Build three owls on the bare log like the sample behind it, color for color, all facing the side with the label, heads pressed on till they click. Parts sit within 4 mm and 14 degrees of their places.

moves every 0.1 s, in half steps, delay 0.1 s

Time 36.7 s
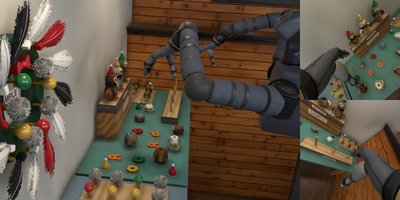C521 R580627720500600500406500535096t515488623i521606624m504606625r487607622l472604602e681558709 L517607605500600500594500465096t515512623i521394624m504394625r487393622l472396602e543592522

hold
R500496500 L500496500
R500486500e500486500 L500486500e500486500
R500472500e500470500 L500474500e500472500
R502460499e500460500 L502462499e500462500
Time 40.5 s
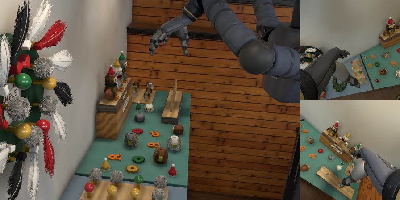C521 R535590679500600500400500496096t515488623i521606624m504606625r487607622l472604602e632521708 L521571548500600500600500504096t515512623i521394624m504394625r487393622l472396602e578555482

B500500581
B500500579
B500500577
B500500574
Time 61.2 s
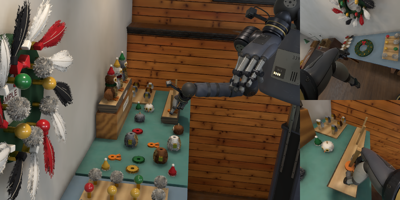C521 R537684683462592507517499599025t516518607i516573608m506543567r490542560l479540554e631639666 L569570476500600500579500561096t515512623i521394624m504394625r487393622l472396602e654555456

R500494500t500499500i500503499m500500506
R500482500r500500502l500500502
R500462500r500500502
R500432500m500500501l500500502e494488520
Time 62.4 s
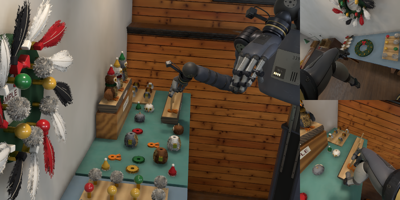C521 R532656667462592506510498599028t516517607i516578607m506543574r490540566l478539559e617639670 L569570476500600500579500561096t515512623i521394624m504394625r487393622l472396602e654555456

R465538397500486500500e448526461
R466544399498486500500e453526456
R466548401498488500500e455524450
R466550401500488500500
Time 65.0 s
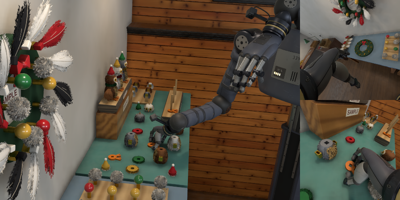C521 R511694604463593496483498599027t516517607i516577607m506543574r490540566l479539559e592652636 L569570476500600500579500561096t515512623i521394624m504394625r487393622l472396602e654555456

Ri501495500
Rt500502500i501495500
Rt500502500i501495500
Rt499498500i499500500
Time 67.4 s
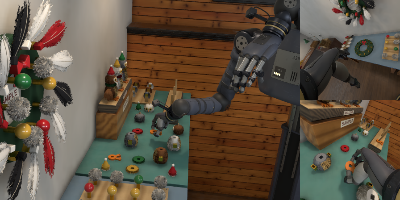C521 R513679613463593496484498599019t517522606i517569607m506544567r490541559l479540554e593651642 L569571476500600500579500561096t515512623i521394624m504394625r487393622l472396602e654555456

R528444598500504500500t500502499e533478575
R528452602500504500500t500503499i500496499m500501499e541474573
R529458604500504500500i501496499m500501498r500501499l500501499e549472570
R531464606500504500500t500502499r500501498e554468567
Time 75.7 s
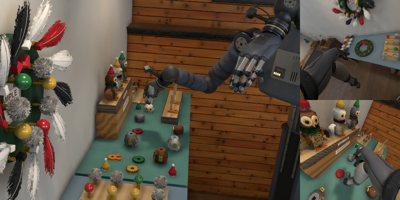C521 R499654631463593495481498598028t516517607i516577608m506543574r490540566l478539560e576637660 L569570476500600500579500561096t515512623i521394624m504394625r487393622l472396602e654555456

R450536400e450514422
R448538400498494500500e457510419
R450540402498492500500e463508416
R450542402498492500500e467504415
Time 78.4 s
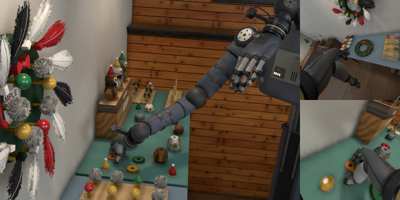C521 R469694574464593490470498595027t516518607i516577608m506543574r490540566l478539560e556633603 L569570476500600500579500561096t515512623i521394624m504394625r487393622l472396602e654555456

Rt500503500i501495500
Ri501495500
Rt500502500i501495500
Rt499498500i500499500
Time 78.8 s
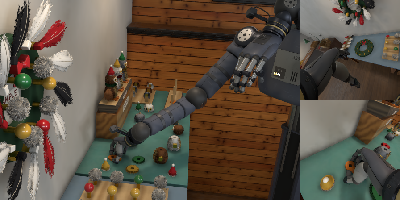C521 R469695574464593490469498595020t517521606i517570608m506543574r490540566l478539560e556633603 L569570476500600500579500561096t515512623i521394624m504394625r487393622l472396602e654555456

R500504502t499501500i500498499m500500499r500500499l501500499
Rt499503499i500497498m500500497r500500497l501500497
R500504502
Rt500505499i501495499m500500497r500500497l501500497
Rm500500497r500500497
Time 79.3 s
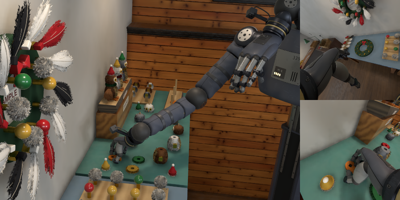C521 R469695574464593490469498595019t517522606i517569607m506543571r491540563l479539557e556633603 L569570476500600500579500561096t515512623i521394624m504394625r487393622l472396602e654555456

Rm500500497l500500498
Ri501494498m500500497r499500497l500500498
hold
R498502502t499503499m500500497r500501497l500501498
R498496502
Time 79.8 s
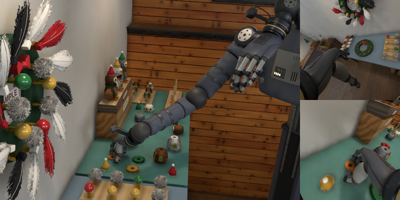C521 R469695574464593490469498595018t518523606i517569608m506544566r490540559l479540554e556633603 L569570476500600500579500561096t515512623i521394624m504394625r487393622l472396602e654555456

R500488502m500500497r500501498l500501498
R500478502t499502499i500495498m500501498r499501499
R503472504t499501499i500496499m500501500r499502500
R510458518m500500502r500501501l500500501
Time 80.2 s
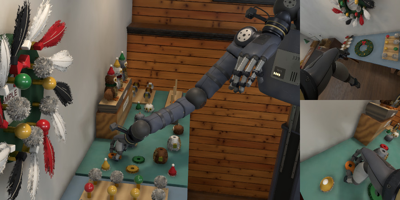C521 R470691575464593490470498595018t517523607i517569608m506544564r490542557l478541552e556634605 L569571476500600500579500561096t515512623i521394624m504394625r487393622l472396602e653555456

R518444539m500500503r500500502l500500502
R527440566500504500500m500500503
R538442588
R544450599500504500500t500502499i501495498e528518602
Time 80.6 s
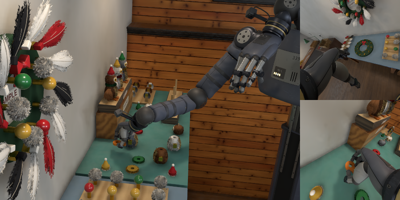C521 R474680585464593491471498596019t517523607i517569608m506544567r490542559l478541554e559637616 L569571476500600500579500561096t515512623i521394624m504394625r487393622l472396602e654555456

R547458603500506500500m500500499e530510602
R547464605500506500500t500503499m500500498r500501499l501500499e534506597
R548468607500506500500i501494498m500500497r500501498l501501498e539502596
R548472607502506500500l500501498e543496593
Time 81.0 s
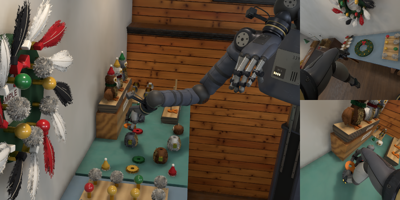C521 R484671607463593492474498597018t517523607i517569608m506544566r490542559l478541553e566641638 L569571476500600500579500561096t515512623i521394624m504394625r487393622l472396602e654555456

R548474609502506500500m500501498r500501498e547490591
R550476608500506500500l500500499e552484590
R550476606500506500500e558480584
R548478607500506498500e562476577
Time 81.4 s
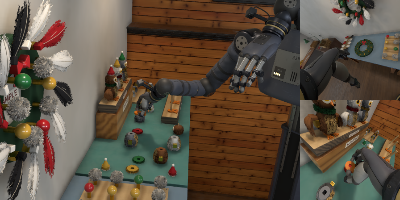C521 R495665631462592493478498598019t517523607i517569608m506545563r490543556l478542551e577639659 L569570476500600500579500561096t515512623i521394624m504394625r487393622l472396602e654555456

R548480607500506498500e569476570
R550482608502506500500i501495498e576474562
R550484608502506500500e580474555
R550484608500508500500i501494498e582474545
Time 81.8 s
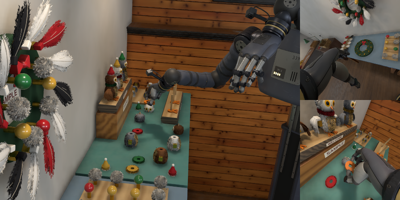C521 R506660655463593495482498598019t517523607i517569608m506545563r490543556l478542551e592633674 L569570476500600500579500561096t515512623i521394624m504394625r487393622l472396602e654555456

R550484608500508500500i501495498e585476536
R548486609502506500500t500501499i500496499m500499501r500499501l501500501e583474528
R548488609502506500500i500497499m500499502r500499502l501499502e582474522
R550488608500506500500m500499503r500499503l501499503e579474517
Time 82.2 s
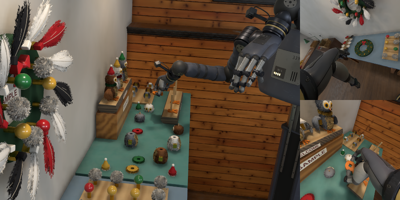C521 R517657679463593496487498599019t517523607i517569608m506545564r490542557l479542552e611627683 L569570476500600500579500561096t515512623i521394624m504394625r487393622l472396602e654555456

R550490608500506500500m500500503l500499502e574472512
R550490608502506500500e567484499
R550490608502506502500e558500482
R550494608500506500500e546518473
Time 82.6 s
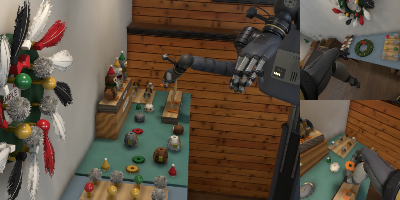C521 R528655703463593498491498600019t517523607i517569608m506544567r490542560l478540554e627622685 L569570476500600500579500561096t515512623i521394624m504394625r487393622l472396602e654555456

R550496608500506500500e535510479
R550498608500506500500e526502487
R550500608502506500500t500502499i501495499e516504489
R547506605500508500500t500501499i501496499m500500499
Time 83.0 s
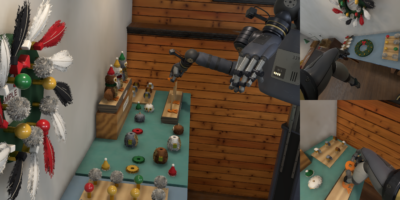C521 R539654727463593499495499600019t517523607i517569608m506544567r490542560l478540554e635624681 L569570476500600500579500561096t515512623i521394624m504394625r487393622l472396602e654555456

R544508597t500502499
R533512573502504502500i500495498r500500499l500501499
R521516545502504502500t499503499m500500499r500500498
R510512520i501494498m500500498r500501498l500501498
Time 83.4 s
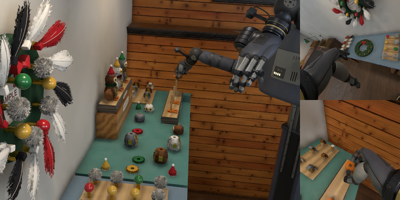C521 R547656745462592500499499600019t517523607i517569608m506544566r490542559l478541553e637622681 L569570477500600500579500561096t515512623i521394624m504394625r487393622l472396602e654555456

Rt500502499i501496499
Rt500501499m501500500l501500500
R500500498m500500502r500499502l501499502
hold
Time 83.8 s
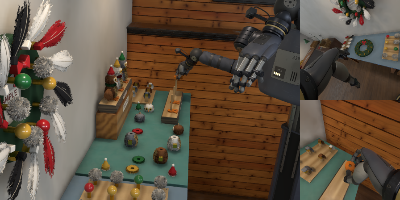C521 R548657747462592501499499600019t517523607i517569608m507544565r490543558l478541552e637622681 L569571476500600500579500561096t515512623i521394624m504394625r487393622l472396602e654555456

Ri500497499m500500502
R500502500
R500506500
R500508500
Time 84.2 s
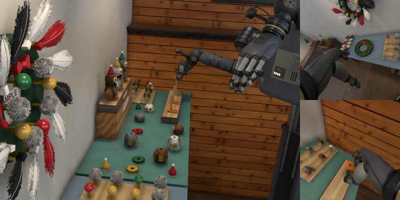C521 R548658747462592501499499600019t517523607i517569608m507544567r490542560l479540554e637623681 L569570476500600500579500561096t515512623i521394624m504394625r487393622l472396602e654555456

R500510500498500500500
R500510500
R500508500
R500508500
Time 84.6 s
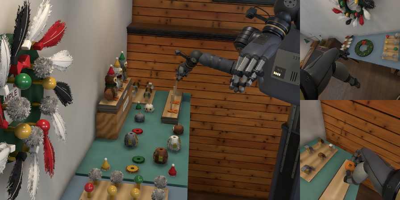C521 R548660747462592500499499600019t517523607i517569608m507544567r490542560l479540554e636623681 L569570476500600500579500561096t515512623i521394624m504394625r487393622l472396602e654555456

R500510500
R500510500
R500510500
R500506500
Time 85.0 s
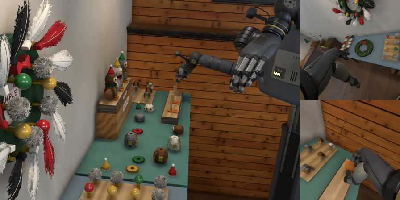C521 R548662747462592500499499600019t517523607i517569608m507544567r490542560l479540554e636624680 L569570476500600500579500561096t515512623i521394624m504394625r487393622l472396602e654555456

hold
hold
R500512500
R500526500
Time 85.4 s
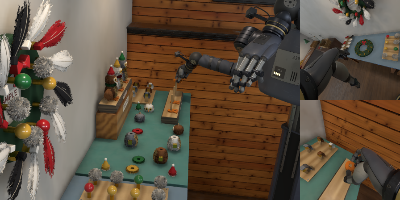C521 R548663747462592500499499600019t517523607i517569608m507544567r490542560l479540554e636624680 L569570476500600500579500561096t515512623i521394624m504394625r487393622l472396602e654555456

R502534500
R502536500
R500534500
R500534500e495506497
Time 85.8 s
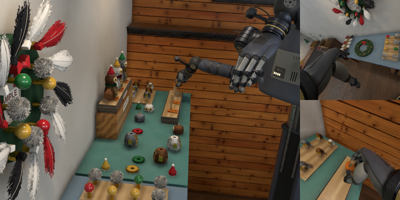C521 R548670747462592500499500600019t517523607i517569608m507544567r490542560l479540554e635627678 L569570476500600500579500561096t515512623i521394624m504394625r487393622l472396602e654555456

R500534500
R500534500
R500536500
R500534500
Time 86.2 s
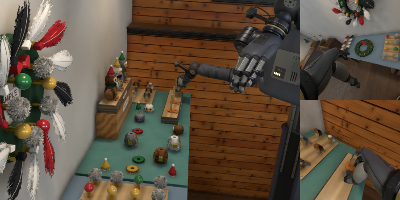C521 R548678747462592500499500600019t517523607i517569608m507544567r490542560l479540554e634629677 L569570476500600500579500561096t515512623i521394624m504394625r487393622l472396602e654555456

R500532500
R500528500
R500516500
hold
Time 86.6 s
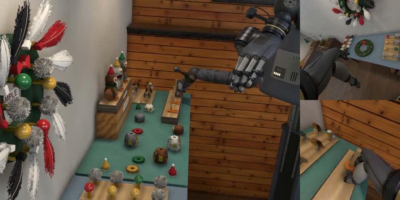C521 R548685747462592500499499600019t517523607i517569608m507544567r490542560l479540554e632631675 L569570476500600500579500561096t515512623i521394624m504394625r487393622l472396602e654555456

hold
Rr500500501l500500501
R500498500t499500500i500499500r500500501l500500501
Rt500499500i500501500r500500499l500500499
Rt500498500i500502500r500500499l500500499
Rt500496500i500503500
R500496500t498496500i499504500
R500484500t499496500i499506499m500499503r500500502l501499502
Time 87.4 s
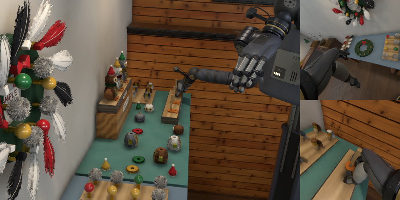C521 R548684747462592500499499600022t517520607i517571608m507544567r490542559l478540554e632631675 L569570476500600500579500561096t515512623i521394624m504394625r487393622l472396602e654555456

R500466500m500499505r500500503l501498503
R500440500m500500505r499500503
R502414500l500500502
R502392500m500500502r500500502l500500502e520460529
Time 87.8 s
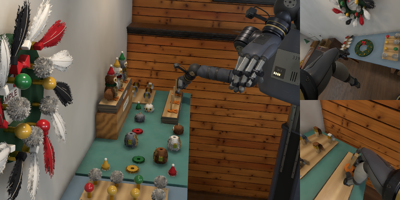C521 R548677747462592500499499600029t516517607i516577607m507543572r490541562l479539556e633629676 L569570476500600500579500561096t515512623i521394624m504394625r487393622l472396602e654555456

R500386500r500500502
R500406500l500500502e502478520
R500438500r500499501e491500504
R498470500r500499501e492506500
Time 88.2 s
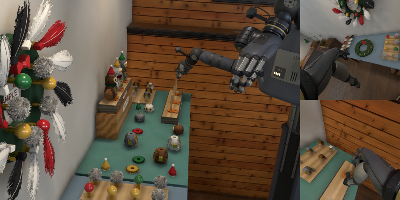C521 R548653747462592501500499600029t516516607i516577607m507543574r490541564l478539559e636623682 L569571476500600500579500561096t515512623i521394624m504394625r487393622l472396602e654555456

R498490500r500499501
hold
Rr500500501
hold
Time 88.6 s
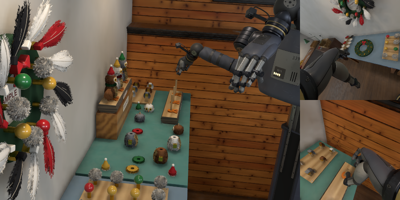C521 R548650747462592500499499600029t516516607i516577607m507543574r490540565l478539560e635623682 L569570476500600500579500561096t515512623i521394624m504394625r487393622l472396602e654555456

Rt501498504i500503506m499500505
Rt503491512i501512514m498505523
Rt500482516i504521516m498522542
Rt497476511i505521509m501554543
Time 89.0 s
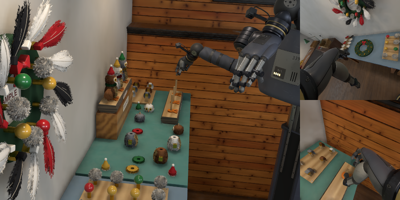C521 R548650747462592500499499600040t518510616i516587619m504545591r490540566l478539560e635623682 L569570476500600500579500561096t515512623i521394624m504394625r487393622l472396602e654555456

Rt499482504i503512502m502552525
Rt499490500i504505500m501538507
Rm500517500
hold
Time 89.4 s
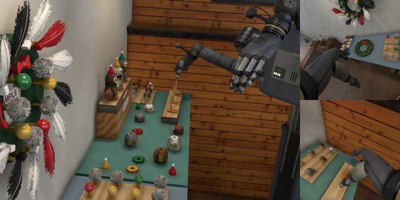C521 R548650747462592500499499600096t516488623i522606624m506602626r490540566l478539560e635623682 L569570476500600500579500561096t515512623i521394624m504394625r487393622l472396602e653555456

R499498496t499505501i501493501m500495499
R495490485500496500500t499513501i500488501m500489500
R488482470500490498500t500515501i500487500m500488500
R474480442501482494500t500507500i500496500m500498500
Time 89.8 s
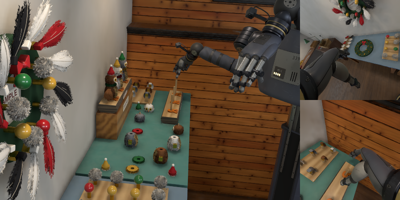C521 R547649745462592499497499600084t515497625i523595626m506597625r490540566l478539560e635623682 L569570477500600500579500561096t515512623i521394624m504394625r487393622l472396602e653555456

R461482414501474494500t500505500i500498500m500496500r500500499l501500499
R455490399500470492500i500496500r500499500l501500500
R454496393500468492500m500495500r500499500e481522487
R452498393502468491500i501500500m500499500r500500501e475524489
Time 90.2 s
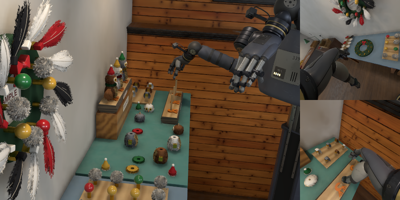C521 R539646726468595494478499598071t515505624i523590625m506592625r490540566l479539559e635623682 L569570476500600500579500561096t515512623i521394624m504394625r487393622l472396602e653555456

R452502393502468491500t500506500i500499500m500498500r500501499l500500499
R454504393502466491500t500501500i500499500m500497500r500501500l500501500
R454504393503466493500t500503500i500497500r500500499
R454506393503468493500t500498500i500499500r500500501l500500501e464498511
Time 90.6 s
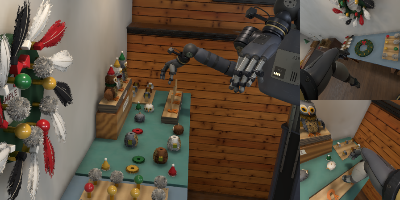C521 R529647702476597489454499589066t515508625i524588625m506589625r490540566l479539559e630626681 L569570476500600500579500561096t515512623i521394624m504394625r487393622l472396602e654555456

R454508391503468493500t500498500e454496515
R454510393503468493500i500501500e447498512
R452510393505468493500e439498510
R452512391505468493500e433496509
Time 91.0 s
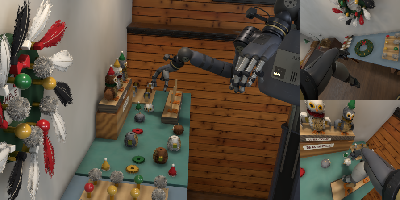C521 R519649678484598487434499576067t515506625i524588625m506588625r490540566l479539560e620626683 L569570476500600500579500561096t515512623i521394624m504394625r487393622l472396602e654555456

R454514391505468493500e428496508
R454514393505468495500e423496503
R454516393505468495500e418494498
R454518393505468495500e415492492
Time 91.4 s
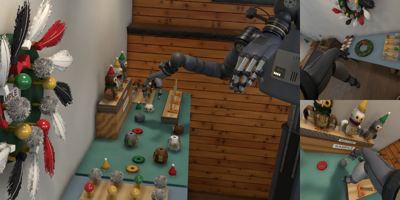C521 R509652654492599489418500557067t515506625i524588625m506588625r490540566l479539560e604625685 L569571476500600500579500561096t515512623i521394624m504394625r487393622l472396602e654555456

R454520393507468496500e411490485
R456522392507468496500e412492477
R456526392505468497500e414496468
R457530394506468499500
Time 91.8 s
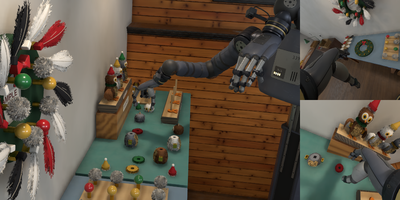C521 R500657631498600494407500536067t515506625i524588625m506588625r490540566l479539560e584623682 L569570476500600500579500561096t515512623i521394624m504394625r487393622l472396602e654555456

R457536396506470499500
R460542402506472499500
R464550413504474499500
R476548440502482500500
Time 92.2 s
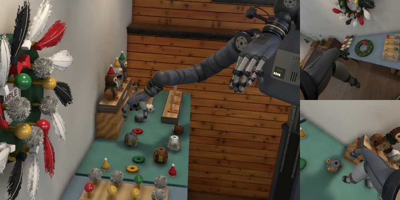C521 R491665610500600500401500515067t515506625i524588625m506588625r490540566l479539560e568625670 L569570476500600500579500561096t515512623i521394624m504394625r487393622l472396602e654555456

R489540467500490500500
R497524486
hold
hold
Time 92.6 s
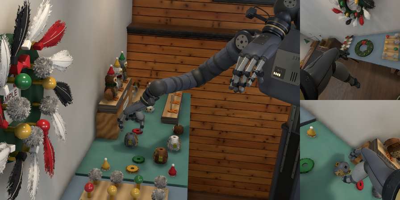C521 R488672603500600501400500508067t515506625i524588625m506588625r490540566l479539560e566629663 L569570476500600500579500561096t515512623i521394624m504394625r487393622l472396602e653555456

hold
hold
hold
R498516502t500504500i500495500m500495500
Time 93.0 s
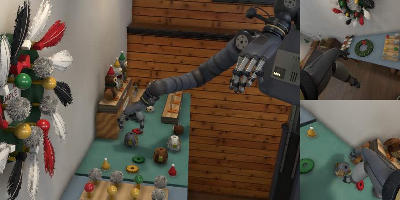C521 R488672603500600500400500508067t515506625i524588625m506588625r490540566l479539560e566629663 L569571476500600500579500561096t515512623i521394624m504394625r487393622l472396602e654555456

R498532502
R500544502t500504500i500495500m500495500
R500546502t500504500i500495500m500495500
R500534500t500504500i500495500m500495500
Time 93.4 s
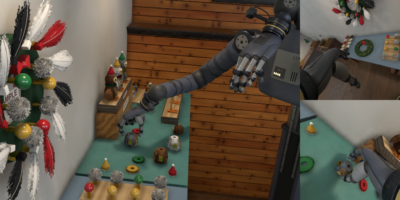C521 R488680604500600500400500508057t515510625i524583625m506583625r490540566l479539560e567631662 L569570476500600500579500561096t515512623i521394624m504394625r487393622l472396602e654555456

R500520500t500504500i500495500m500495500
Rt500504500i500495500m500495500
Rt500499500i500495500m500495500
Rt500503500i500498500m500498500r500500499
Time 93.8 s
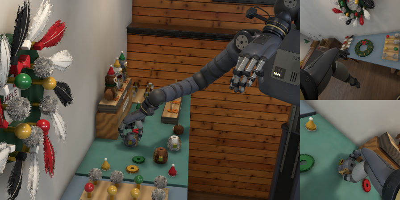C521 R488683604500600500400500508049t515513625i524577625m506577626r490540566l479539560e568632661 L569570476500600500579500561096t515512623i521394624m504394625r487393622l472396602e654555456

Rt501513498i499496499m500496498r500500497l500500498
Rt501522496i499493498m500493497l501500497
Rt501522496i499491498m500491497r500500497
R500496500t501522496i499488498m500489497r500500497l501501497
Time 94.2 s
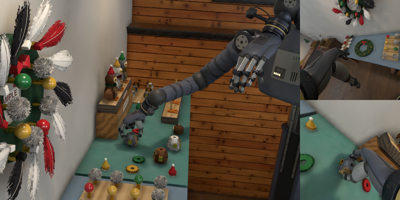C521 R488683604500600500400500508044t515516624i523576625m506576625r490540564l479539558e568632661 L569571476500600500579500561096t515512623i521394624m504394625r487393622l472396602e654555456

R500480502i499488498m500488497r500500497
R504458509500500498500i499488498r500500497l500500498
R513438534498502490500r500500497l500500498
R522426561498502480500
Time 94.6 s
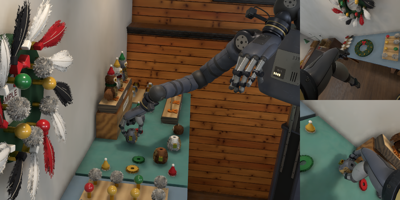C521 R489675607503600499400503509039t515519624i523573625m506573624r490540560l479540554e568629665 L569571476500600500579500561096t515512623i521394624m504394625r487393622l472396602e654555456

R531430584499500476500m500491498r500501497l500501498e500432571
R536440597499500474500
R539450602497502474500
R541456604497502474500r500501499l500501499
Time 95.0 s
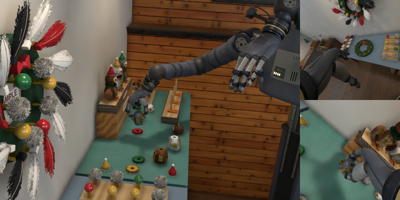C521 R496663624519598498402519509038t515519624i523572625m506572625r490541557l479541552e569618677 L569570477500600500579500561096t515512623i521394624m504394625r487393622l472396602e654555456

R544462608497500476500
R544466609498500480500
R545470611501502484500r499501499l500501499
R545472611502502487500
